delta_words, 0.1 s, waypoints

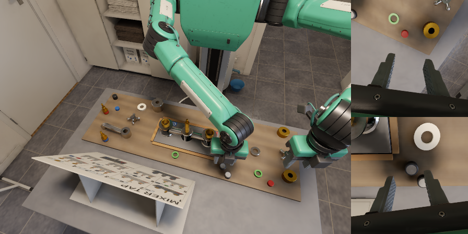R 144 664 290, -1 100 0, 99 0 -14, 45. L 322 541 224, 0 100 1, 100 0 -3, 45. Base. Camera 730, -4 80 59, 100 4 0

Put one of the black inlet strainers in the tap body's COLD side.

R right 5 down 2 near 1 ccw 1 close 1 L right 0 cw 1 B500500500
